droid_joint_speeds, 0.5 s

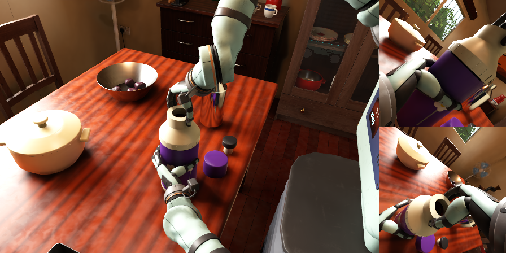R joints 122 33 -128 115 91 -71 161, 450 -110 258, 0 0 -100, 86 -51 0, 58, tips 13 5 105, 17 76 105, 3 75 105. L joints 19 3 -35 66 146 -27 -31, 448 -103 128, -3 -100 3, -100 3 0, 81, tips 14 12 102, 19 -98 98, 4 -98 100. Torso joints 329. Base. Camera 227 407 674, 28 -73 -63, -92 -38 4

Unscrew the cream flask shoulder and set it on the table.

[-0.25, 0.68, 0.03, 0.14, -1.32, 1.23, -1.97, 0.47, 0.000, 0.000, 0.000, 0.000, 0.000, 0.000, 0.000, 0.000, 0.000, 0.00, 0.01, -0.01, 0.01, 0.00, 0.01, 0.01, 0.00, 0.000, 0.000, 0.000, 0.000, 0.000, 0.000, 0.000, 0.000, 0.000, -0.002, 0.000, 0.000, 0.000]
